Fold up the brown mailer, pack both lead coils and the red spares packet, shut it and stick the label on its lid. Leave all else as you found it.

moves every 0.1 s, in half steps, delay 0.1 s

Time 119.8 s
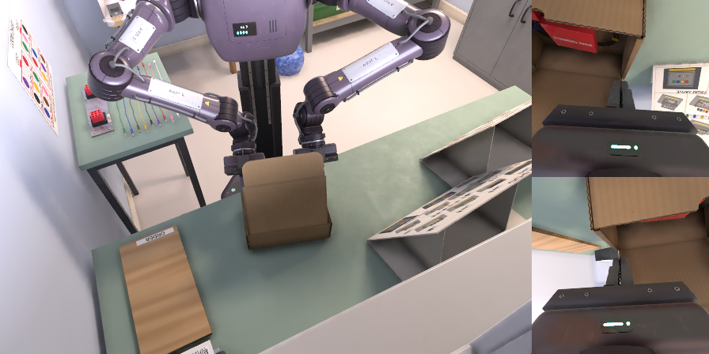C551 R477702390507546412600497506002e409616426 L527702396512565425598502517002e592620454

R494516505476492504500 L503518512477508494500e471448470
R496508500486496503500 L503510506490504495500e476468476
L500504502498502498500e494492495
Le502502502
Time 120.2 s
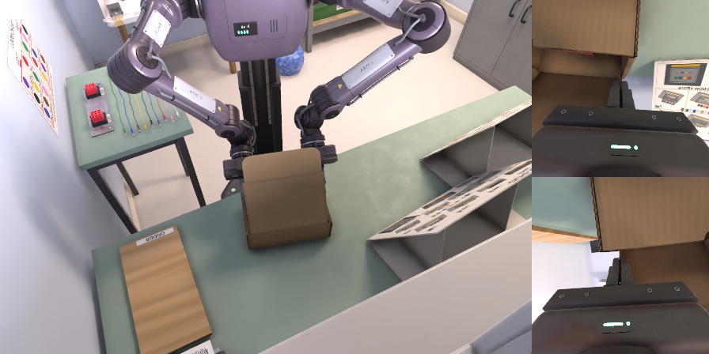C551 R476705391510535407599499511002e422612423 L528704397512555417599501514002e588614450

R500498502
R500498502500500500500 L498500502
L498500502502500500520
hold
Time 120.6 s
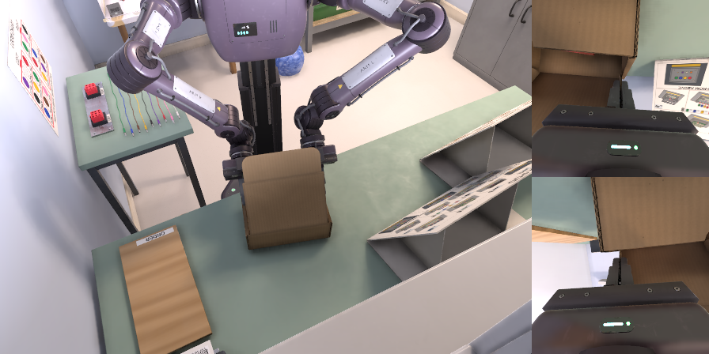C551 R476705391511536407599499511002e422612423 L528704397512556418599501514002e588614450

hold
hold
hold
hold
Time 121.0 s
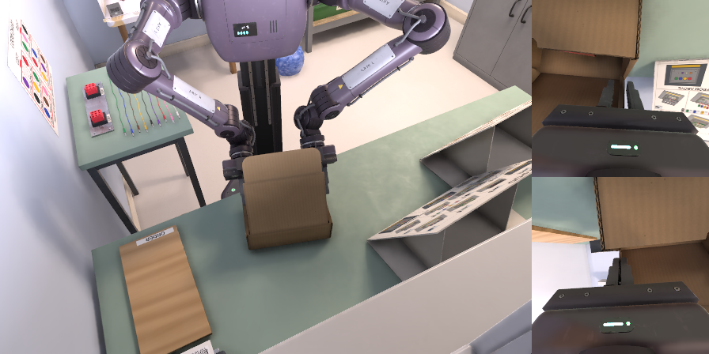C551 R476705391511536407599499511002e422612423 L528704397511556418599501514022e588614450

L497500510504502502500
L493498531516502503500e535538537
L492494549528500504500e551578560
L497492554530500503500e533586557
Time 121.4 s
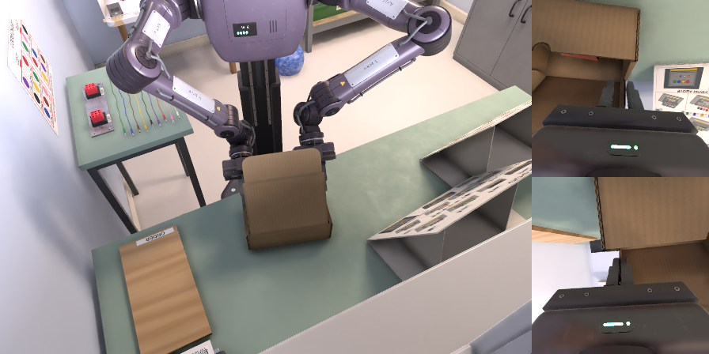C551 R476704391511536407599499511002e422612423 L526704404509568427599501513022e595623457

L502488552530500503500e512576541
L533476537534500503500e519528534
L566464524538498503500
L582460521538498503500
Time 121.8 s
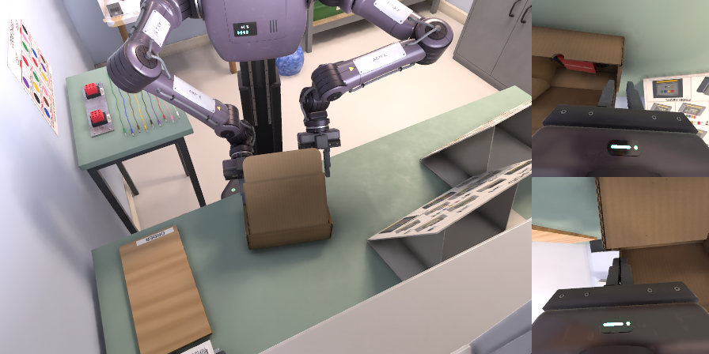C551 R476705391511536407599499511002e422612423 L534699411507583445599500514022e601630467

L578458517534502503500e539436537
R500498502 L548448498520516498500e530438523
L516440479503530494540e515458513
L500438474495534492540e509462507
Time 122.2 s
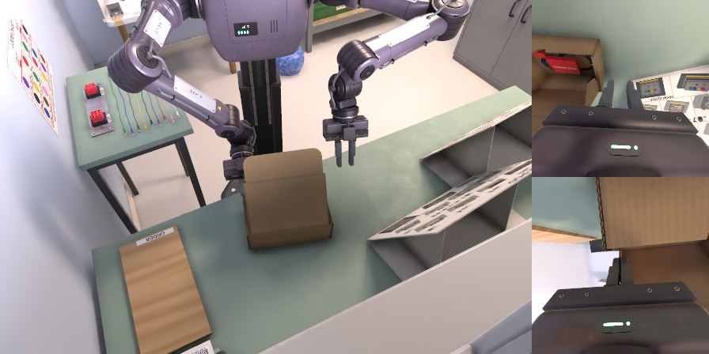C551 R477704391510536407599499511002e422612423 L545689411503591458600498502022e608618474

L496436474495534492540e504462504
L494436478495536492538e503470506
L492436483495536492500e504466504
L489436485495536492500e500462498
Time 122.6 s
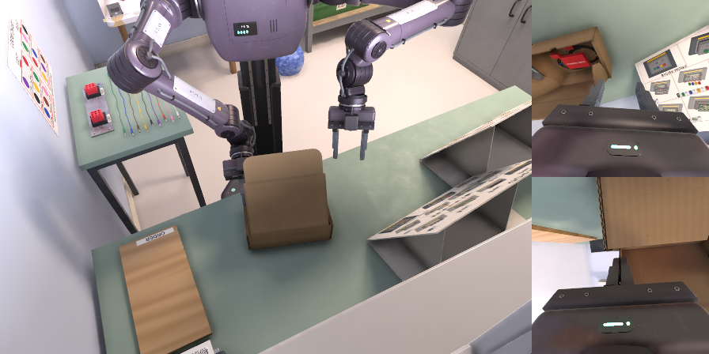C551 R477705391510536407599499511002e422612423 L544673406495589455596491472066e609610476

L483436485495534492500e498472496
L473440484493534493500e493468491
L465448485495536492500e488466483
L454458482495536492500e481476471
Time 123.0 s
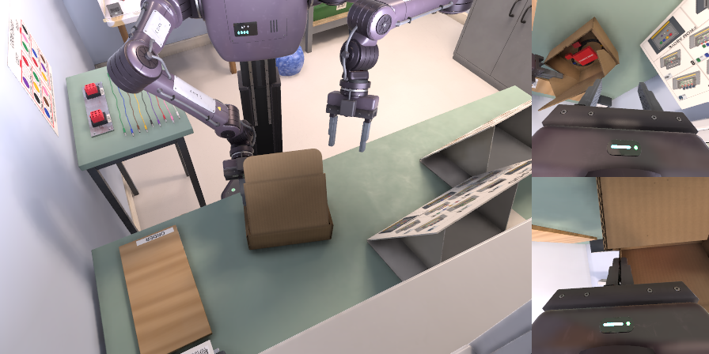C551 R477705391510536407599499511002e422612423 L539662402489588454586485450066e608603474

L444470483495534492500e477486462
L437482485495534492500e472488458
L435492486495534492500
L435496488495536492500
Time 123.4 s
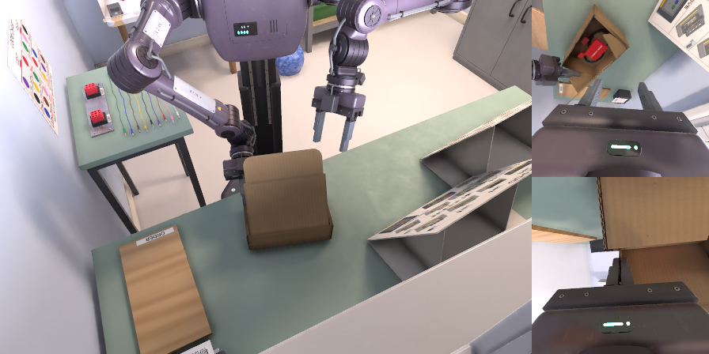C551 R477705391510536407599499511002e422612423 L526658398482587455568478430066e603600466

L435496488494536495500
L435496488494534495500
L435496488495534492500
L435498488495536492500
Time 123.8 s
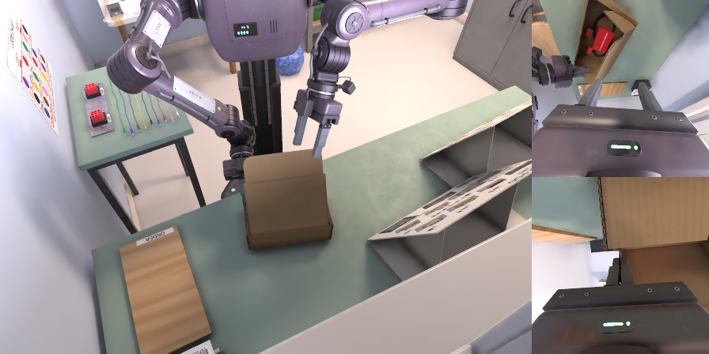C551 R477705391510536407599499511002e422612423 L510657394474587458542471414066e595599457

L435504488495536492500e461490465
L439510485495534492500e459494465
L440518485494532495500e459504467
L448532484496526496500e461516469
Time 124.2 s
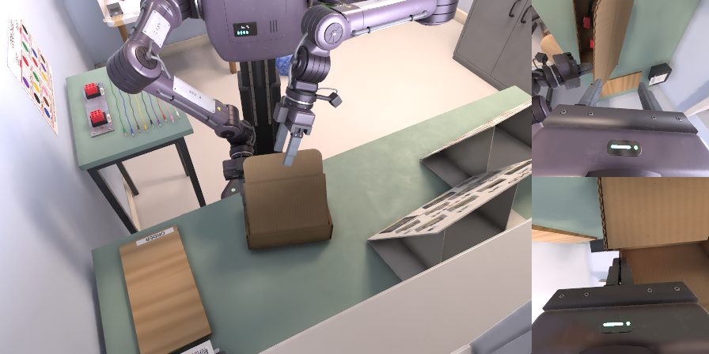C551 R476705391510536407599499511002e422612423 L498660391468587462520467408066e586598450

L459540489500518496500e466520473
L474552520510508499500e481524484
L486560549518502502500e493530493
R502496502500500500500 L494568549526500504500e497534494
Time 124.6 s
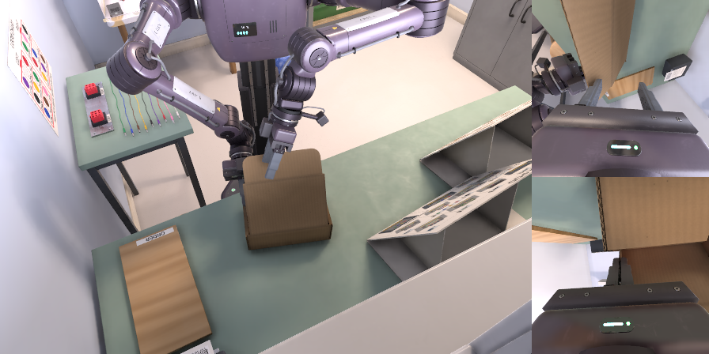C551 R476705391511534407599499511002e423612423 L491673395466590473511476404065e582603446

L499572530530500503500e489536489
L501568510528500504500e481536486
L502562498526500504496e477528484
L503550492518498502500
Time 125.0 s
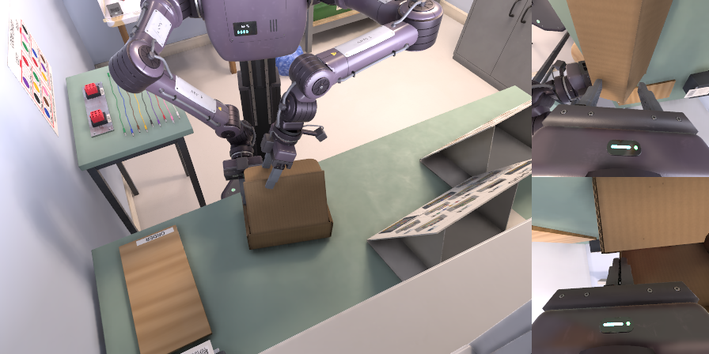C551 R477705391511536407599499511002e423612423 L492685396463592490512494401066e578609443

L503536492508498499485
L503522492488500497500
L503516494472500496478
L504512498470500497500
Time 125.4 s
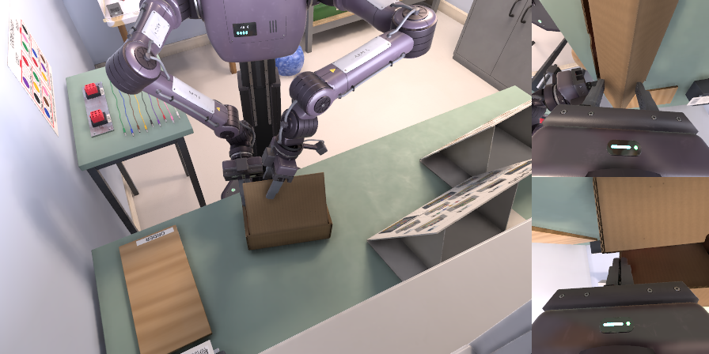C551 R476705391511536407599499511002e422612423 L492690392464591480512483402045e579612443

L504510502476498496500
L502510502486498497500
L502508502
hold
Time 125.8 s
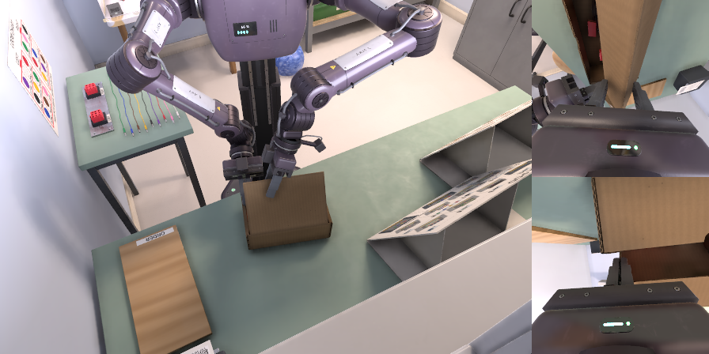C551 R476705391511536407599499511002e422612423 L492690392465589471512474404045e581612445

hold
R500496502498500500516
hold
hold
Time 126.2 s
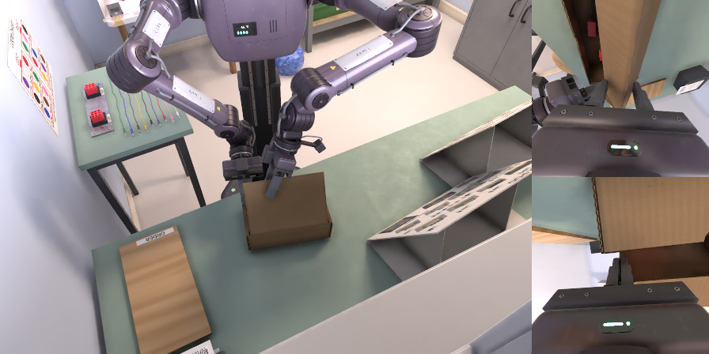C551 R476705391511536408599499511002e422611423 L492690392465589471512474404045e581612445

hold
hold
hold
R499500506502500502500
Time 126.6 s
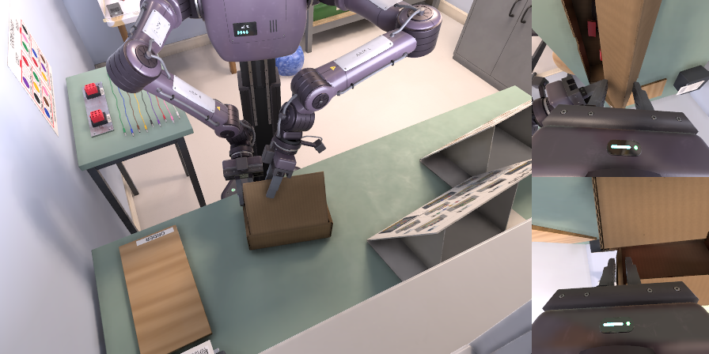C551 R477704391511536407599499511018e422612423 L492690392465589471512474404045e581613445

R496498526514500503500
R492496551526500504500
R491492559532500503500
R489490555534500503500
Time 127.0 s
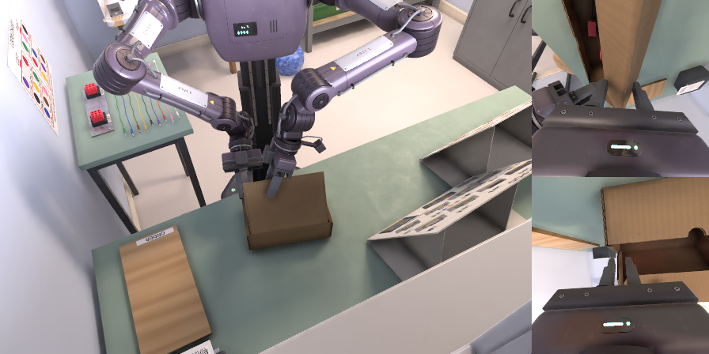C551 R475703401509555417599499511018e406617427 L492691392465589472512474404045e581613445

R467482531530500503500
R444472507528500504500e391550582
R431466496528498504500e418532575 L503508506494500499500
R417464495533500505500e437510562 L501518514482500496500
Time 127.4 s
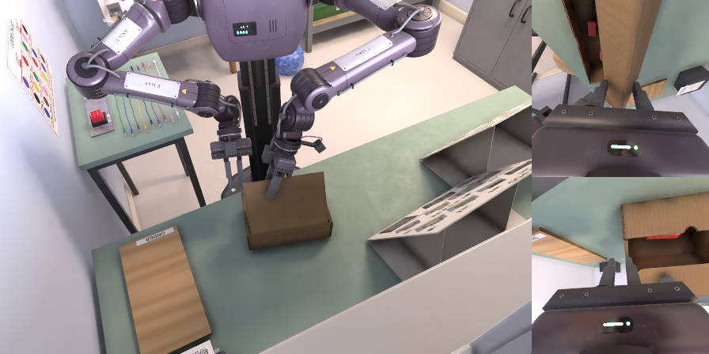C551 R462698403508573432599500512018e381629444 L492692393466588468511470405045e581613445

R409468494527498512530e444486553 L500526520471500494500
R407484492510488521500 L500530522465500495500
R411498490494480527500 L500534522464500497500
R411502488488478527500 L500534520464498497500e507528509
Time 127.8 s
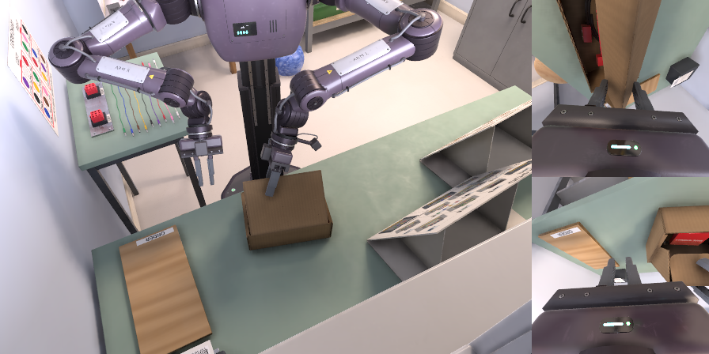C551 R444695401503578437597512520034e367623459 L491697396469580448510449415045e584618447

R409502488488478527500 L499532516465498495500e500522502
R409502488490478527500 L501530514467500495500e492516499
R411502488490478527500 L503524514484498497503e496516500
R411502488488476527500 L503512514510496503500
